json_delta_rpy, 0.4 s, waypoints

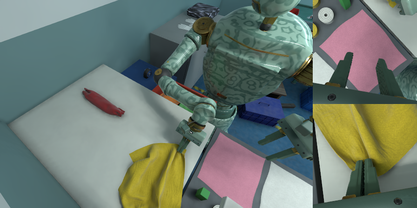R 603 -25 800, 57 -1 -82, 0 -100 1, 2. L 511 199 981, 31 -28 -91, -79 -60 -8, 40. Base. Camera 854 4 1405, -50 -34 -79, -61 79 4

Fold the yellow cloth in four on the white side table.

{"right": {"position": {"x": -51.5, "y": -12.1, "z": -0.5}, "rotation": {"roll": -0.4, "pitch": 4.4, "yaw": 5.1}, "grip": 0.03}, "left": {"position": {"x": -0.1, "y": 0.0, "z": 0.1}, "rotation": {"roll": 0.1, "pitch": 0.0, "yaw": 0.0}}, "base": {"forward": -0.1, "left": 0.0, "turn_left": 0.0}}
